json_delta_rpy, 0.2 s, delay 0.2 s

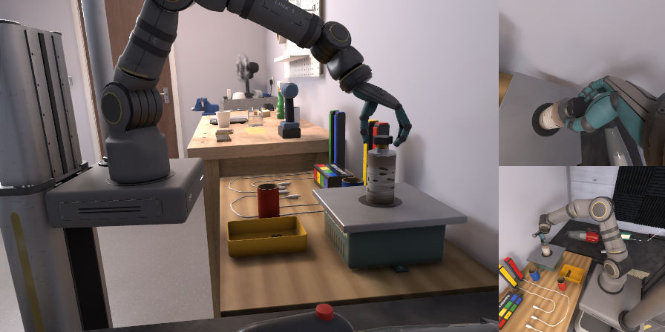R 575 -62 235, -2 2 -100, 89 -46 -3, 46, tips 13 11 104, 17 69 105, 3 69 105. Base. Camera 334 -767 365, -4 97 -24, 100 2 -5

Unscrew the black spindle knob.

{"arm": {"position": {"x": 0.1, "y": -0.9, "z": -0.2}, "rotation": {"roll": -0.2, "pitch": 0.1, "yaw": -20.1}, "grip": 0.48, "thumb": {"thumb_x": 0.2, "thumb_y": 5.9, "thumb_z": 0.1}, "index": {"index_x": 0.3, "index_y": -5.4, "index_z": 0.0}, "middle": {"middle_x": -0.1, "middle_y": -5.2, "middle_z": 0.0}}}
